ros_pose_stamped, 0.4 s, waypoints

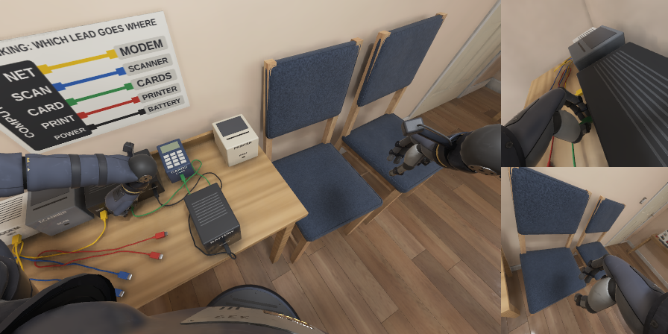R 482 -294 258, 4 13 -99, 96 -27 0, 28, tips 15 25 125, 24 68 125, 6 69 125, -10 40 66, -21 39 59. L 367 447 41, 12 10 -99, 62 -79 -1, 7, tips 12 -36 123, 24 -58 125, 4 -58 125, -10 -43 56, -22 -42 51. Base. Head 9 54. Camera 121 10 684, 58 9 -81, 15 -99 0
right_pose: {position: {x: 0.4820, y: -0.2943, z: 0.2584}, orientation: {x: -0.793, y: -0.605, z: -0.056, w: 0.042}}
right_gripper: {position: 0.0281}
right_thumb: {thumb_x: 0.0148, thumb_y: 0.0254, thumb_z: 0.1246}
right_index: {index_x: 0.0238, index_y: 0.0685, index_z: 0.1251}
right_middle: {middle_x: 0.0065, middle_y: 0.0685, middle_z: 0.1250}
right_ring: {ring_x: -0.0095, ring_y: 0.0399, ring_z: 0.0658}
right_little: {little_x: -0.0213, little_y: 0.0387, little_z: 0.0594}
left_pose: {position: {x: 0.3668, y: 0.4470, z: 0.0412}, orientation: {x: -0.943, y: -0.324, z: -0.071, w: 0.029}}
left_gripper: {position: 0.0071}
left_thumb: {thumb_x: 0.0123, thumb_y: -0.0359, thumb_z: 0.1231}
left_index: {index_x: 0.0240, index_y: -0.0577, index_z: 0.1247}
left_middle: {middle_x: 0.0044, middle_y: -0.0583, middle_z: 0.1248}
left_ring: {ring_x: -0.0102, ring_y: -0.0428, ring_z: 0.0562}
left_little: {little_x: -0.0219, little_y: -0.0416, little_z: 0.0507}
base: {forward: 0.0000, left: 0.0000, turn_left: 0.000}
head: {pan: 0.150, tilt: 0.950}

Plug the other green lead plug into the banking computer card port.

right_pose: {position: {x: 0.4826, y: -0.2937, z: 0.2584}, orientation: {x: -0.793, y: -0.605, z: -0.056, w: 0.042}}
right_gripper: {position: 0.0287}
right_thumb: {thumb_x: 0.0148, thumb_y: 0.0253, thumb_z: 0.1246}
right_middle: {middle_x: 0.0066, middle_y: 0.0691, middle_z: 0.1256}
right_ring: {ring_x: -0.0095, ring_y: 0.0399, ring_z: 0.0660}
right_little: {little_x: -0.0208, little_y: 0.0387, little_z: 0.0591}
left_pose: {position: {x: 0.3746, y: 0.4500, z: 0.0404}, orientation: {x: -0.941, y: -0.329, z: -0.077, w: 0.028}}
left_gripper: {position: 0.0000}
left_thumb: {thumb_x: 0.0186, thumb_y: -0.0649, thumb_z: 0.1101}
left_index: {index_x: 0.0205, index_y: -0.0428, index_z: 0.1187}
left_middle: {middle_x: 0.0051, middle_y: -0.0422, middle_z: 0.1157}
left_ring: {ring_x: -0.0104, ring_y: -0.0430, ring_z: 0.0561}
left_little: {little_x: -0.0213, little_y: -0.0411, little_z: 0.0515}
base: {forward: 0.0001, left: 0.0001, turn_left: -0.001}
head: {pan: 0.148, tilt: 0.950}
